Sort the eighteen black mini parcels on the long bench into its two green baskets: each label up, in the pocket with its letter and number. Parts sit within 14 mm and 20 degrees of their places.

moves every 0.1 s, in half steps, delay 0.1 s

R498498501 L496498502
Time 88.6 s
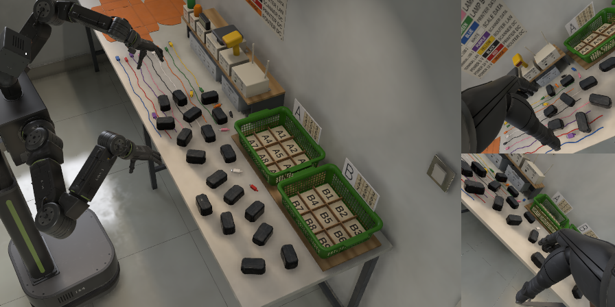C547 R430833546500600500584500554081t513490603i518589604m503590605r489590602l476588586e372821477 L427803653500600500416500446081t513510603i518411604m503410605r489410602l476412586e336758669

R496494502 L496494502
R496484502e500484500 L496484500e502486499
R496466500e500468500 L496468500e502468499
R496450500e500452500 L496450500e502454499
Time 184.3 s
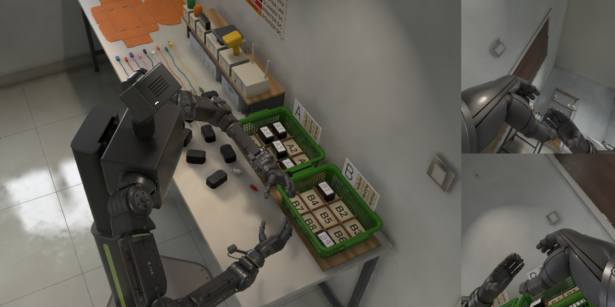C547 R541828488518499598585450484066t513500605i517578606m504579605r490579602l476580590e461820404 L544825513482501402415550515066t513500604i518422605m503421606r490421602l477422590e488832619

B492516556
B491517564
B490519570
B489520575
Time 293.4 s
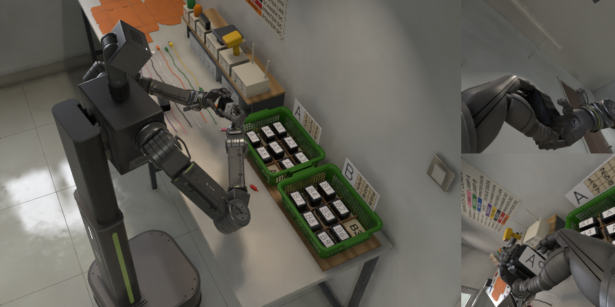C547 R503826614441500581578526557060t513503605i518576606m503576605r489576602l477576591e505832491 L498827618558499418479597484074t513503605i517417605m503417605r489419602l477421590e399831661

Rt500510500i500489500m500488500r500488500l500486501 Lt499481501i500509502m501506500r501503500
Rt500510500i500489500m500488500r500488500l500489500
Rt500509500i500489500l500498500 L498500496t499490501i500505501m500503500r500501500
R498498496t500505499i500498499m500499499r500499500 L500500496t499500500i500501500m499500500r499500500
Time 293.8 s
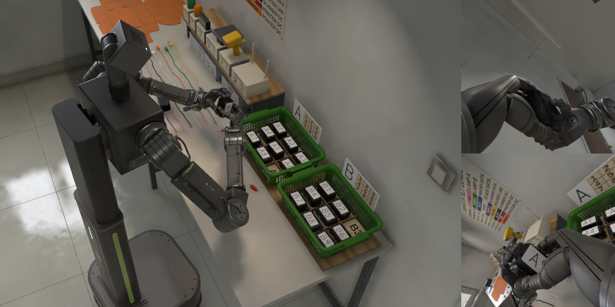C547 R502826615441500581578526557043t513509605i518564606m503564606r489564602l477562592e505833492 L497827618558499418479596484074t514503605i517417605m504417605r490419602l477421590e399831661

R498498496t500513498i500497499m500499498r500499500 Lt499501500i500499500m499499500r500499500l500499500
R498498496t501520497i499494498m500497498r500498499l500499500 Lt499501500i500499500m500498500r500498500l501500500
Rt501518498r500498499 Lt499501500i500498500m500497500r500497500l500497499
Rt501519497i500489499m501492499 L499498498t499502500i500498500m500497500r500497500l500497499
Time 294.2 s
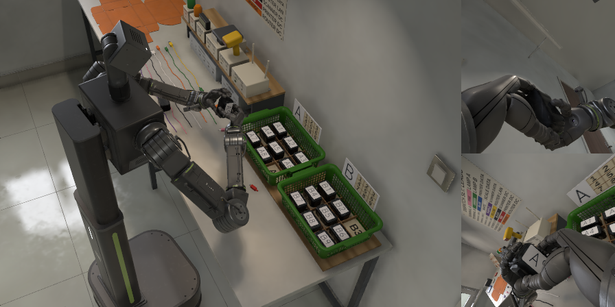C547 R502826614441500581578526557042t513511605i517565605m503566605r489565602l477563592e505833492 L498827617558499418479596484079t514506604i517414605m503415605r489417602l477420590e399831661

R502498495 L494498505t499508497i500492497m500492498r500491499l499491496
R508498485r501498500 L487500518503500501500t499509497i500492497r500491498l500490494
R518502477495500496500m500493499 L480510531512502505500i500494497l500491494
R529510478487498488500 L479522538526506511500t500503499i500499500l499494496
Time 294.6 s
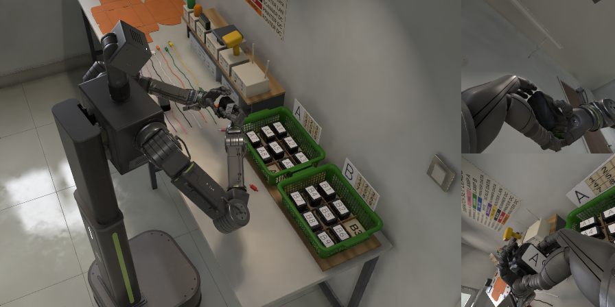C547 R504826612441501581578526557041t513511605i518565606m503565606r490565602l477563592e506831490 L496827620558502418478597486081t513514602i517406602m503407603r489408601l477411585e398829662

R539518484478496480500 L480538544541510519500l499497498
R548526489468494473500e553428498 L482550548557514527500t500499500l499497498
R554530491460494466500e551428508 L477558557566516532500
R560534490456494462500 L469560563569518534500i500501500
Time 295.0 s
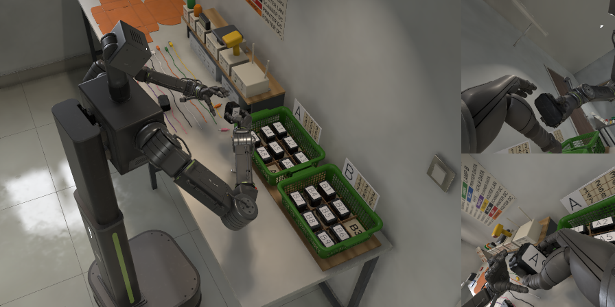C547 R512832610440523577580524555041t513511605i518565606m503565606r490565602l477563592e514820489 L493837628549534420464592517081t513514602i517407602m503407603r489407600l476408583e396819669

R562534484452494459500 L455562575571518533500
R562532480450494460500 L439562583570520532500
R561530474449496461500 L422558594569520530500
R561528469447498462500 L407554599566522527500
